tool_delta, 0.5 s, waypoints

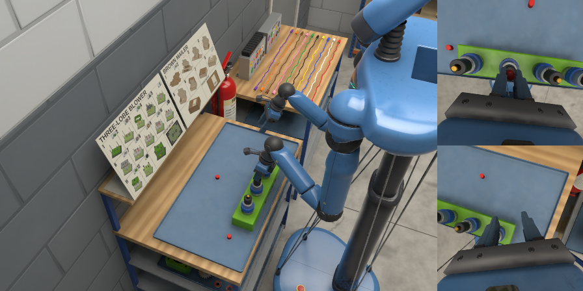R 184 1329 1428, -43 90 -2, -5 0 100, 47. L 149 1377 1162, -22 97 11, 45 0 89, 19. Base. Camera 1557, -1 71 70, 100 2 0

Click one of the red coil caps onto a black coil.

R500499501500500500500 L497500515500499499481 B500500500
